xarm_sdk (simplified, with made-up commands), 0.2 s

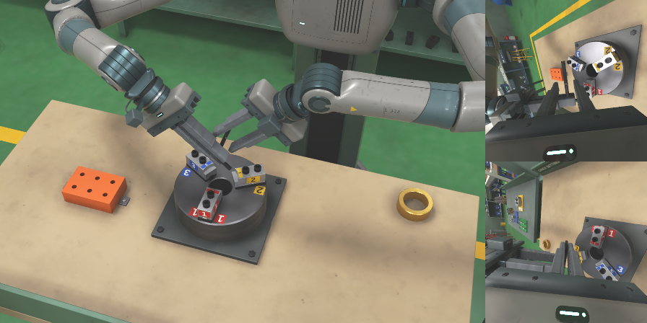R 588 -126 231, 0 71 -71, 0 -71 -71, 8. L 547 -124 242, 0 -70 -71, 0 71 -70, 38. Base. Camera 1361 171 1137, -63 -20 -75, -30 95 -1
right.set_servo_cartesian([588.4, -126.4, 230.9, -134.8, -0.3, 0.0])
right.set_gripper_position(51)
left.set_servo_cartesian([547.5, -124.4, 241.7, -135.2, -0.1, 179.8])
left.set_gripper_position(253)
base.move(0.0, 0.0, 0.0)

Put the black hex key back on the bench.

right.set_servo_cartesian([588.6, -126.7, 230.9, -134.8, -0.2, 0.0])
right.set_gripper_position(0)
left.set_servo_cartesian([548.3, -124.4, 241.7, -134.8, 0.0, 180.3])
left.set_gripper_position(1)
base.move(-0.2, 0.0, 0.0)
